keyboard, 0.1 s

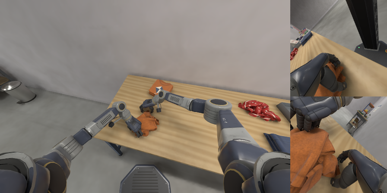R 16 692 438, 0 100 0, -99 0 16, 62, tips 15 9 124, 24 86 125, 6 86 125, -10 40 66, -22 39 59. L -74 692 263, 0 100 0, -82 0 58, 62, tips 15 -8 125, 23 -85 125, 6 -85 125, -10 -40 66, -21 -39 60. Base. Head 0 49. Camera 1533, 0 75 66, 100 0 0

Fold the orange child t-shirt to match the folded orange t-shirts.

R> f1
